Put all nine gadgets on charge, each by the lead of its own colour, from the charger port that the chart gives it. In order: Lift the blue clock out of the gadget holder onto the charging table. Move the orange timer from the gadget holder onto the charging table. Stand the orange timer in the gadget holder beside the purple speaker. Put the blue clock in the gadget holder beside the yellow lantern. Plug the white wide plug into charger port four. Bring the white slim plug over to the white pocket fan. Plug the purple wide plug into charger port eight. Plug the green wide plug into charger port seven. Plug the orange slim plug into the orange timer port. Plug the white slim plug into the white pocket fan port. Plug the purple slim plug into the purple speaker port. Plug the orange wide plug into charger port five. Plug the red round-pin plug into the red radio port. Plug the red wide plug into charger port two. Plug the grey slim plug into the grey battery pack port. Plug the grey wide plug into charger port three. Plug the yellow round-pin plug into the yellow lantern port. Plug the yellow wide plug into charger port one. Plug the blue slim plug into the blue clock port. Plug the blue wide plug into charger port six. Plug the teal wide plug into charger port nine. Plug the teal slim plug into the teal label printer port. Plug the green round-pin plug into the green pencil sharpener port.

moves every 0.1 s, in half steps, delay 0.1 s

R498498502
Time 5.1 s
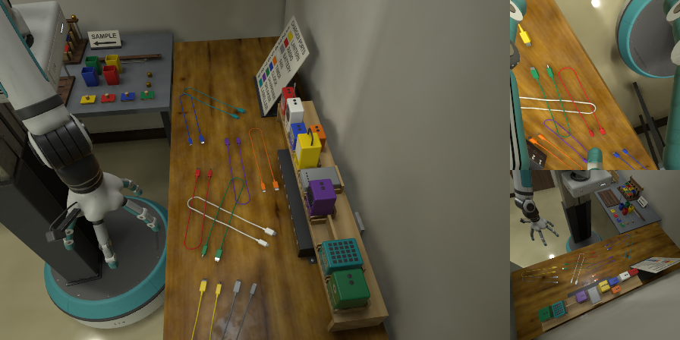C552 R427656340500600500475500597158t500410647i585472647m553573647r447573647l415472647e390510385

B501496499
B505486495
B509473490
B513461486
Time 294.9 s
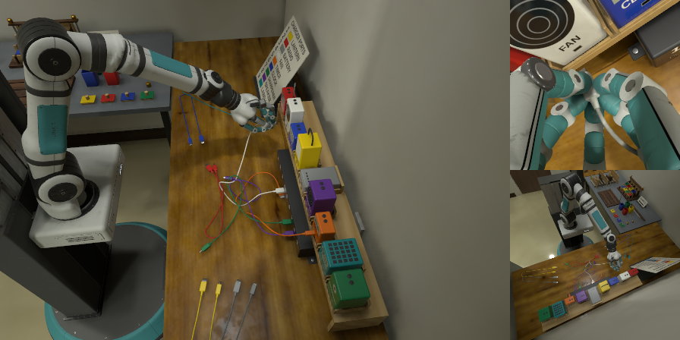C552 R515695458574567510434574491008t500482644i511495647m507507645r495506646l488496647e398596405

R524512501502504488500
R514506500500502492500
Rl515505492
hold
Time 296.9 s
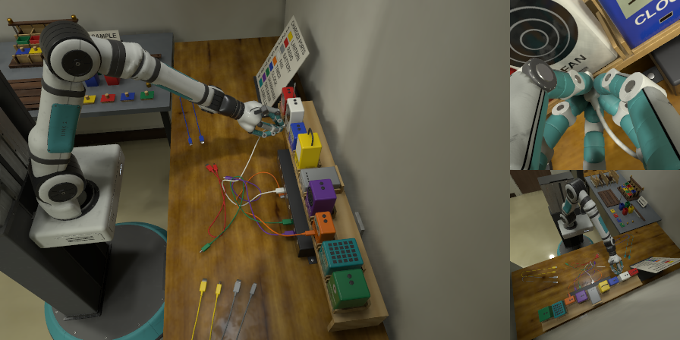C552 R521699459583554511446584493007t500483644i512496648m506507646r495506646l489497648e404599410

R506496498
hold
Rm492491493
hold
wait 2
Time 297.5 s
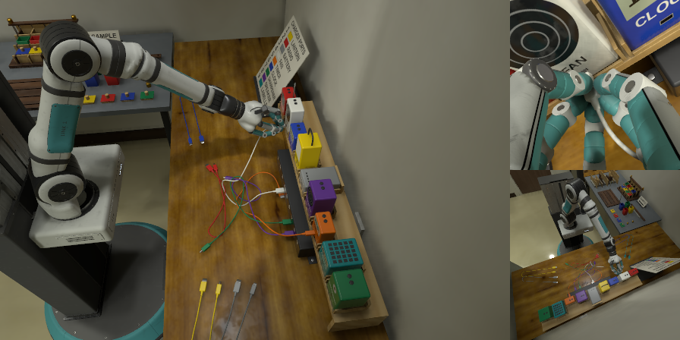C552 R521699459583555511446584493007t500483644i512496648m506507646r495506646l489497647e404599410

R504498500
R502498498
R504498496
R504496496
hold
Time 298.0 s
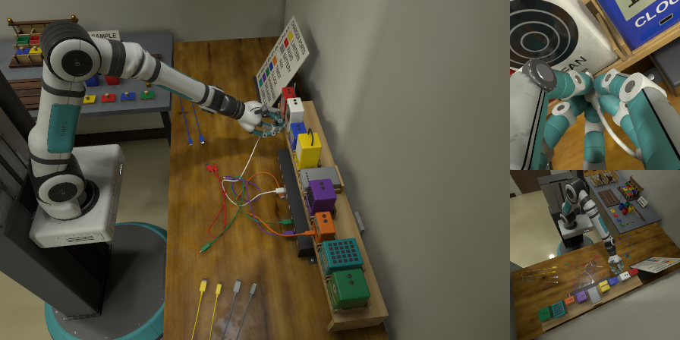C552 R521699459583555511446584493007t500483644i512496648m506507646r495506646l489497647e404599409

R504498498
R504500500
R504500500
hold
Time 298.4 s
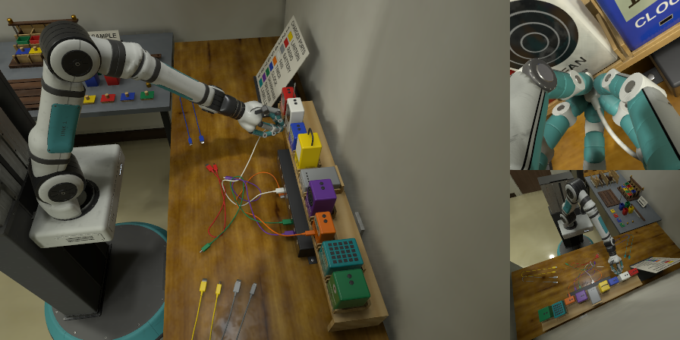C552 R521699459583555511446584493007t500483644i512496648m506507646r495506646l489497647e404599410

R504498498
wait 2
Rt500504498i481507489m490489491r510487490l519505489
Rt500511494i473509481m485482484r515480482l527508481
R508498498t500514492i469511476m483478479r518476477l531509476
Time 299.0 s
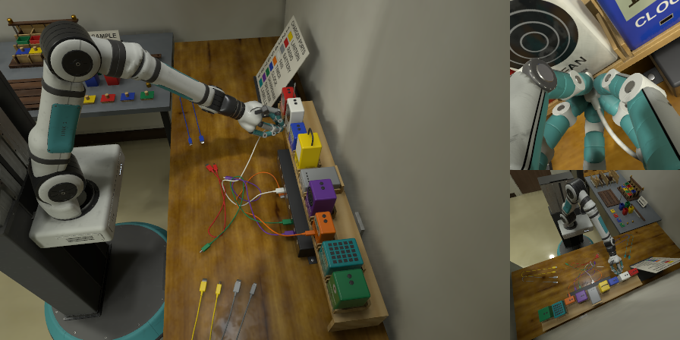C552 R521699459583554511446584493005t500484643i511496648m506506645r495506646l489498647e404599410

R510498498i468511475m483478479
R510498500l531508476
R512500500
R514500500
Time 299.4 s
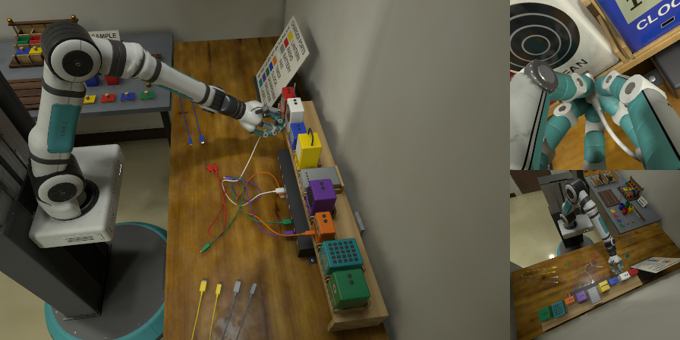C552 R522699459583554511446584493004t500485642i511498647m506506645r496506646l489499647e405599410

R514498500
R512500498
hold
hold
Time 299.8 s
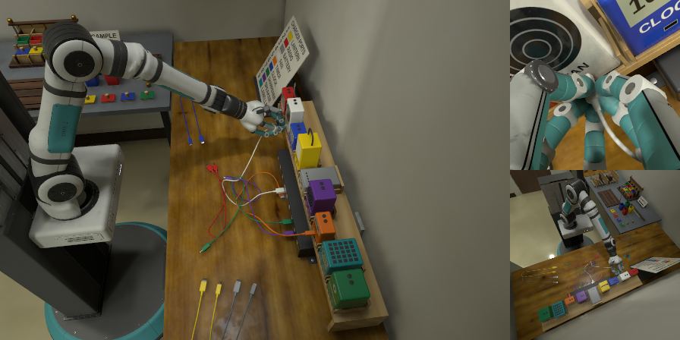C552 R523699460583554511446584493004t500485642i511498647m506506645r495506646l489499647e405600410

R504500498
R498500498
R496500498
R494500498
R494500496
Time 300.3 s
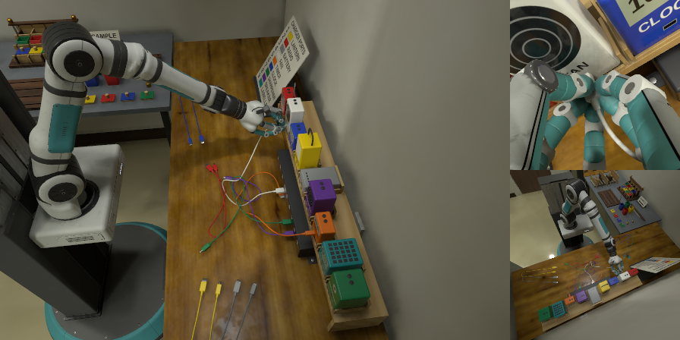C552 R522699459583554511446584493004t500485643i511497647m506505645r495505646l489499647e405599410

R494500496
hold
R496500498
hold
